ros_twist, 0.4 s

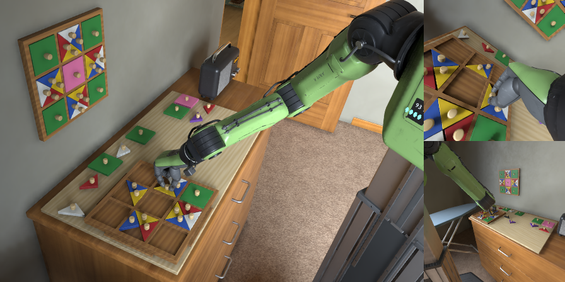R 368 -442 48, -2 0 -100, 50 -86 -1, 4, tips 15 33 125, 16 60 126, 6 44 72, -10 40 64. Base. Camera 731 215 802, -48 -63 -61, -84 53 11

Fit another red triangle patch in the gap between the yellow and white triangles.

twist: {linear: {x: 0.023, y: -0.018, z: 0.049}, angular: {x: -0.07, y: -0.02, z: -0.02}}
gripper: {position: 0.014}
thumb: {thumb_x: 0.000, thumb_y: -0.015, thumb_z: 0.000}
index: {index_x: -0.002, index_y: 0.013, index_z: 0.000}
middle: {middle_x: 0.000, middle_y: 0.000, middle_z: 0.000}
ring: {ring_x: 0.000, ring_y: 0.000, ring_z: 0.003}
cmd_vel: {linear: {x: 0.000, y: 0.000}, angular: {z: 0.000}}
